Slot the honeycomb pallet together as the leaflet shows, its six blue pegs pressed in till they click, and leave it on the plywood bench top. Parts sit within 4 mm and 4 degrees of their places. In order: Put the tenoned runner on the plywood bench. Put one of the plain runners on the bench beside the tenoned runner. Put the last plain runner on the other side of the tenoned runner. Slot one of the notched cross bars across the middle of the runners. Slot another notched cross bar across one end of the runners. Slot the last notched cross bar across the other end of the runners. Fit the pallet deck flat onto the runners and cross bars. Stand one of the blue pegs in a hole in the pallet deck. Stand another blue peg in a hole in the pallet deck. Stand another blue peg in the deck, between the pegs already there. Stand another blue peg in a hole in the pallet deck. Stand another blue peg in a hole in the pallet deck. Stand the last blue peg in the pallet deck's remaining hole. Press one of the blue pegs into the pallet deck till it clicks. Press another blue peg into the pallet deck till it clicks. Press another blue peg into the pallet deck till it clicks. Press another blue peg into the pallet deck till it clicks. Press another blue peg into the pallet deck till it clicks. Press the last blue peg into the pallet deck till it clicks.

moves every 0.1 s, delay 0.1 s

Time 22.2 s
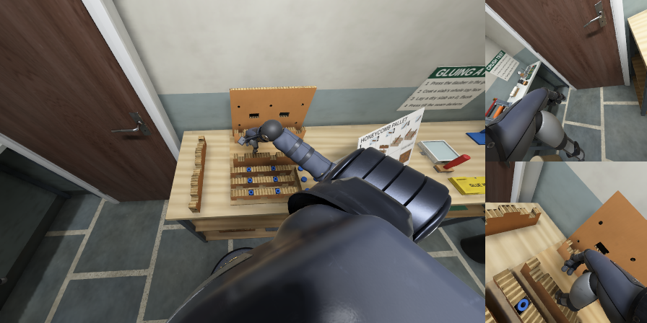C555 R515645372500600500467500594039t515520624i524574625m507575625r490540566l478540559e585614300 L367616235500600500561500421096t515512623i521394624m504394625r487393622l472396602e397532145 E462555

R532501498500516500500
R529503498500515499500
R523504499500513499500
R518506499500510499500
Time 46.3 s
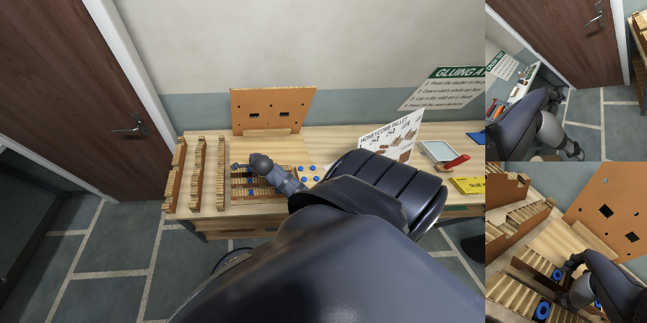C555 R514667355500600500495500600040t515519624i524574625m507574625r490540566l478539560e576624277 L367616235500600500561500421096t515512623i521394624m504394625r487393622l472396602e397532145 E462555

hold
hold
Rt500508500i500495500m500495500
Rt500510500
Rt500505500i500495500m500495500
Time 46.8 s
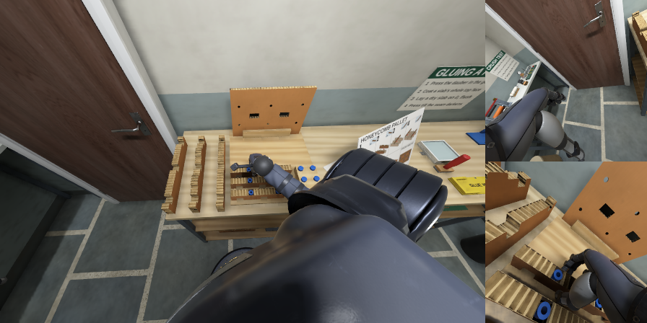C555 R514667355500600500495500600030t515525624i524570625m507570625r490540566l478539560e576624277 L367616235500600500561500421096t515512623i521394624m504394625r487393622l472396602e397532145 E462555

Rt500504500i500495500m500495500
Rt500501500i499499500m499500500
Rt501509498i499497499m500498499r500500499l501500499
Rt501517495i499494498m500495497r500500497l501500497
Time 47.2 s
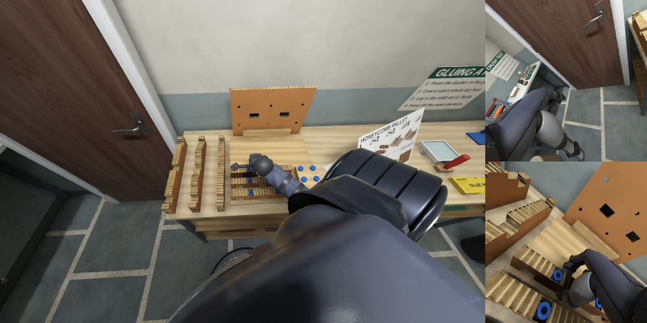C555 R514667355500600500495500600027t515526625i524568626m506569625r490540566l478539559e576624277 L367616235500600500561500421096t515512623i521394624m504394625r487393622l472396602e397532145 E462555

Rt502520494i499491498m500491497
R500495500i499490497r500500497l501501497
R500485500i499489497m499490497r500500497l501501497
R499475500r500500497
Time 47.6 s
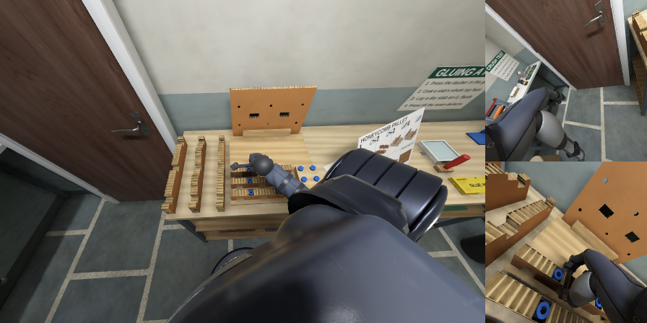C555 R514664355500600500495500600024t515528624i524568625m506568625r490540562l479540556e576624277 L367616235500600500561500421096t515512623i521394624m504394625r487393622l472396602e397532145 E462555

R498467500r500500497l500500498
R492461500
R483458500m500491497r500501497l500500498
R472463500499500499500
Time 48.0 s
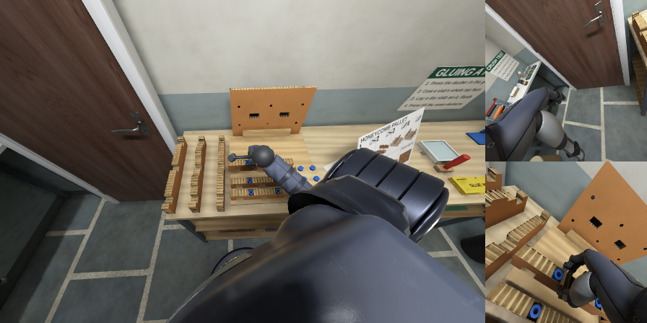C555 R510648355500600500495500600024t515528624i524568625m506568625r490541559l479540553e572625283 L367616235500600500561500421096t515512623i521394624m504394625r487393622l472396602e396532145 E462555

R462473501
R454484501r499501498l500501499e458505525
R450494500
R450499500500500499500
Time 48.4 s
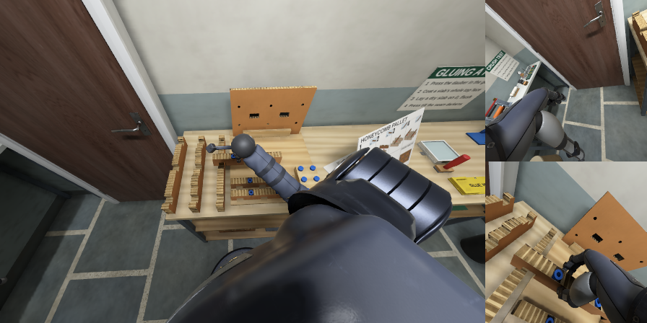C555 R491640355501600500495500600024t515528624i524568625m507568625r490542556l479541552e554628293 L367616235500600500561500421096t515512623i521394624m504394625r487393622l472396602e397532145 E462555

R450502500i498490498r500501499l500501499e457500513
R449502500e466494522
R449503500e471488530
R450503501500500500500e467488522
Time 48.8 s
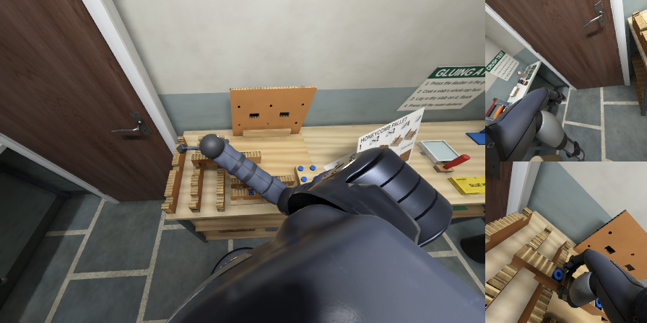C555 R468641355502600500495500600024t515528624i523568626m507568625r490543556l478542551e537625303 L367616235500600500561500421096t515512623i521394624m504394625r487393622l472396602e397532145 E462555

R451503500500500500500e460490510
R452503499
R455504499500500500500
R462505500
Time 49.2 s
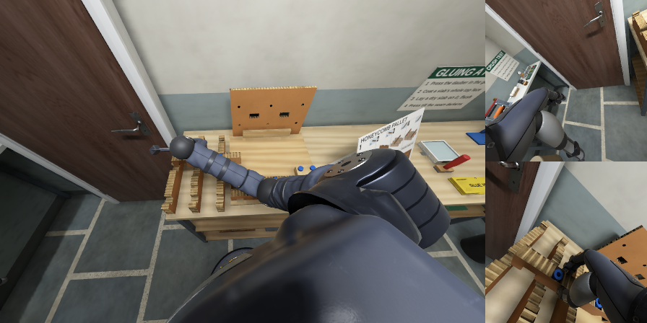C555 R447643355503600499495501600024t515528624i523568626m507568625r490543556l478542551e520621306 L367616235500600500561500421096t515512623i521394624m504394625r487393622l472396602e397532145 E462555

R471506500501500500500
R481507500
R491507500
R497505500
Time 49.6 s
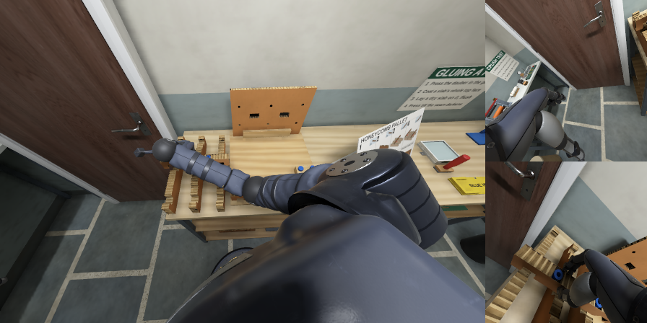C555 R438646355503600500495500600024t515528624i523568626m507568625r490543556l478542551e512618305 L367616235500600500561500421096t515512623i521394624m504394625r487393622l472396602e397532145 E462555

hold
R501501500
hold
hold
hold
